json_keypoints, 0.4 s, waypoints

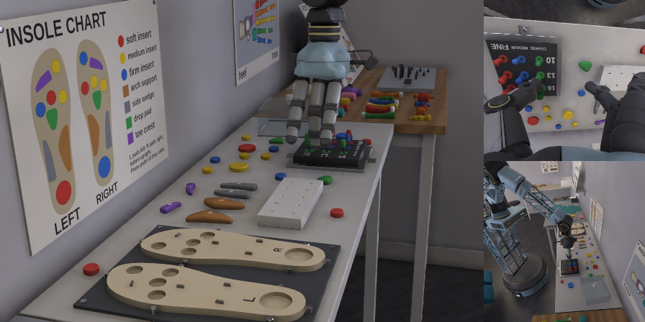R 764 -144 880, -3 9 -100, -37 93 9, 82, tips 0 -55 175, 30 122 159, 0 50 178, -30 124 157. Base. Camera 154 814 1210, 61 -72 -32, -77 -64 -3
{"arm": {"points": [767.8, -154.5, 999.4, 782.5, -191.1, 875.2, 745.1, -97.0, 884.7], "thumb": [0.0, -54.8, 175.0], "index": [30.3, 122.2, 159.3], "middle": [0.0, 50.3, 178.1], "ring": [-30.3, 124.3, 156.9]}, "base": [0.0, 0.0, 0.000]}

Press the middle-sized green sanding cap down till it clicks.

{"arm": {"points": [747.6, -165.9, 1010.1, 758.6, -194.9, 884.5, 723.1, -105.7, 898.2], "thumb": [0.0, -49.7, 177.2], "index": [30.3, 125.5, 156.0], "middle": [0.0, 50.5, 178.1]}}
